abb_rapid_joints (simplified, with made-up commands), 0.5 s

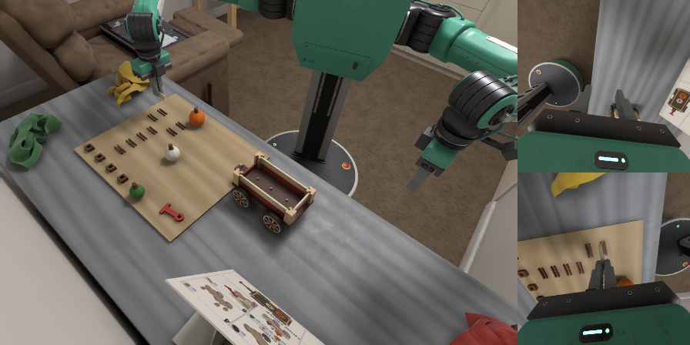R joints 82 89 -82 115 -90 89 -45, 444 -509 102, 1 0 -100, -94 34 -1, 4. L joints 96 46 -80 93 95 -103 -63, 619 264 230, 1 -2 -100, 93 -37 1, 46. Torso joints 553. Camera 1125 46 724, -61 -17 -78, -34 94 6
T_ROB_R: MoveAbsJ [82.2,89.0,-82.4,114.5,-90.3,89.2,-44.6], v10, fine, tool0;
T_ROB_R: g_MoveTo 3.9;
T_ROB_L: MoveAbsJ [95.9,45.7,-79.6,93.1,95.3,-103.1,-63.2], v10, fine, tool0;
T_ROB_L: g_MoveTo 45.6;
Set_torso [553.3];

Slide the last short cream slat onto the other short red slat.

T_ROB_R: MoveAbsJ [89.0,78.0,-83.7,115.6,-87.9,94.3,-51.2], v200, fine, tool0;
T_ROB_R: g_MoveTo 0.0;
T_ROB_L: MoveAbsJ [95.7,45.7,-79.4,93.1,95.2,-103.2,-63.2], v10, fine, tool0;
